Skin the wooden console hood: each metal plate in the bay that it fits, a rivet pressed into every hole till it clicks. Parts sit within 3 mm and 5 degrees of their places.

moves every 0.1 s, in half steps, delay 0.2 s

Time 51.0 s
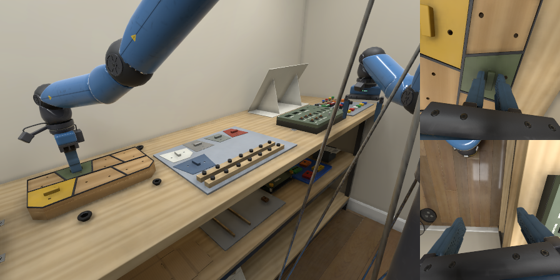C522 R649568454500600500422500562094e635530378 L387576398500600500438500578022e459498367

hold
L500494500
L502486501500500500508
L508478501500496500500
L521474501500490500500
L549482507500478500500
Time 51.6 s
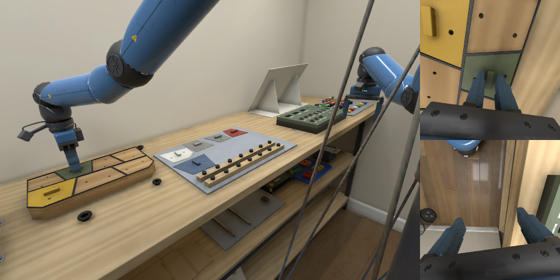C522 R649568454500600500422500562094e635530378 L387575398500600500438500578022e459499367

L575494510500466500500
L603500514501452498500
L624500517501442498500
L631500520499440497500
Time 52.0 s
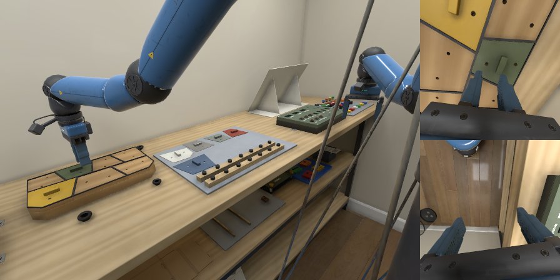C522 R649568454500600500422500562094e635530378 L397571400499600500426499567030e470510365

L634502518499438497500
L636502519501436498500
L636502519501436498500
L634502518501436498500
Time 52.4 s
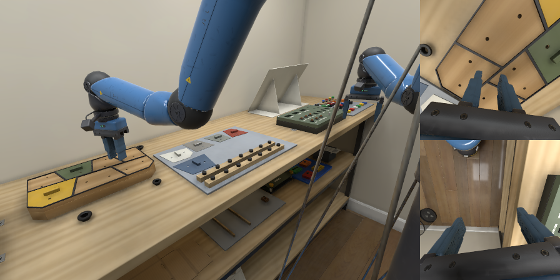C522 R650568454500600500422500562094e635530378 L425571403500600500404500529030e491524360

L634502518499436497500
L634502518499438497500
L631502520501440498500
L615510516501446498500
